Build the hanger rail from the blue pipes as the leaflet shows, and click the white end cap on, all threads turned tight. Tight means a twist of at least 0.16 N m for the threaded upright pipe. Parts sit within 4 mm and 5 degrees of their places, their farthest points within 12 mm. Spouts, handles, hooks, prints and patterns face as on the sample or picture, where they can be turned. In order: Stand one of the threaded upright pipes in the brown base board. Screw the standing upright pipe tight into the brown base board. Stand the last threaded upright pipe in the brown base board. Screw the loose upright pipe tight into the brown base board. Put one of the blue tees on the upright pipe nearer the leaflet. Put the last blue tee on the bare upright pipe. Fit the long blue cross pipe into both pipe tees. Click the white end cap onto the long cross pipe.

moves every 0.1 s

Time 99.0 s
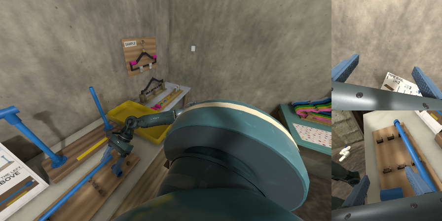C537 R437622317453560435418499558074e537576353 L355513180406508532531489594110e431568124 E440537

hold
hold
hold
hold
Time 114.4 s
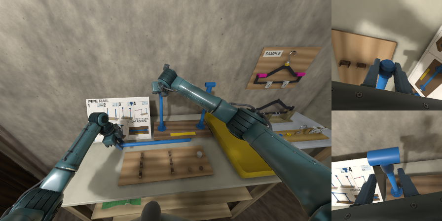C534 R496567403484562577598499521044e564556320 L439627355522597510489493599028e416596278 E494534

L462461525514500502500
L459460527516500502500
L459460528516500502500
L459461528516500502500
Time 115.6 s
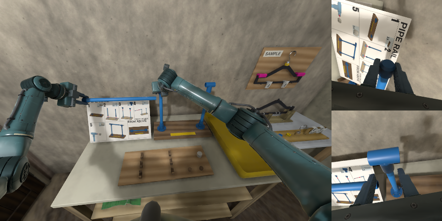C534 R496567403484562577598499521044e564556320 L388574393516567572495428569028e399570287 E494534

L476460530516501500500
L489469523512501500500
L501481515508501500500
L508493507
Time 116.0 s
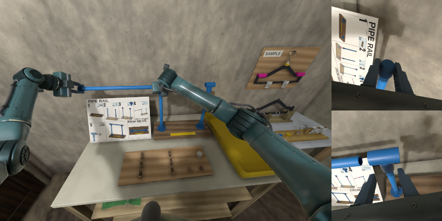C534 R496567403484562577598499521044e564556320 L384563401517555581496418557028e401560292 E494534

L508498503501500499500
L505500501
hold
hold
hold
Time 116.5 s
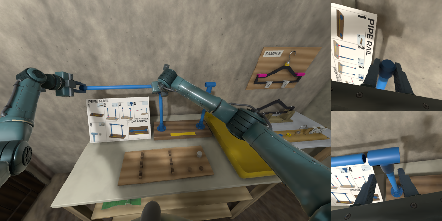C534 R496567403484562577598499521044e564556320 L385563402517555582496418557028e402561292 E494534

R500504502501497501500 L500500499500500499500
R501509503502494501500
R502517506504490501500
R501522508506487502500 L501500500
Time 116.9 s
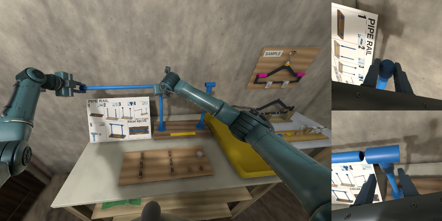C534 R496571404476559577596500529044e567559319 L385563401517555582495418557028e402561292 E494534

R500523510507487503500
R498520511506489502500 L502500501
R496515513503493501500 L504500500
R493509514501496501500 L506500500
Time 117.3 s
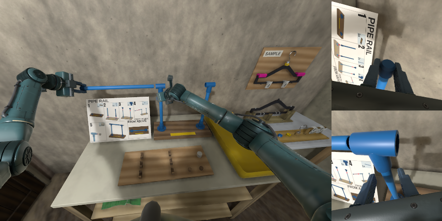C534 R496580409463552577590499544044e570564317 L386563401517555582495418557028e402562292 E494534

R493505511 L507501500500501499500
R496503507500500500460 L507500500
R499501503500500500460 L508499500
R500499501501500500461 L508499501
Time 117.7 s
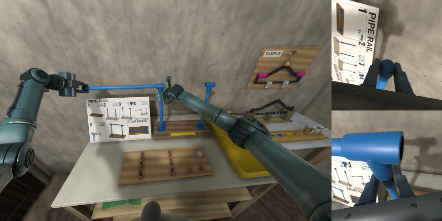C534 R494582413461552576589500545030e567564318 L389563402518555582495418557028e403563292 E494534

R501499501 L506500501
R499500500500500500500 L504500500
hold
hold
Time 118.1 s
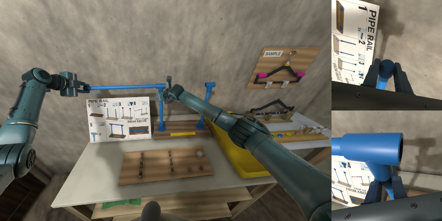C534 R494582413462551577589499545019e567564318 L390563402518555582495418557028e403564292 E494534

hold
R497503499499500500500 L505501502500501499500
R495507499 L508501503
R494511499498500500500 L513500503500502499500
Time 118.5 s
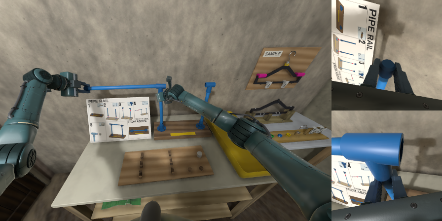C534 R494582413462551577589499545019e566564318 L391563402518555582495418557028e403564293 E494534

R492514498 L518501504500503498500
R490514498 L522502505
R489514498 L523502505
R489514498498499500500 L519501504
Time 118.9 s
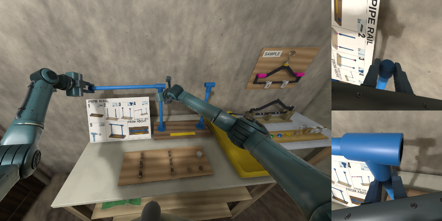C534 R493582413462551577589499545019e566564318 L397563403518555582495418557028e404565293 E494534

L514501504500503497500
hold
hold
hold
L510501502
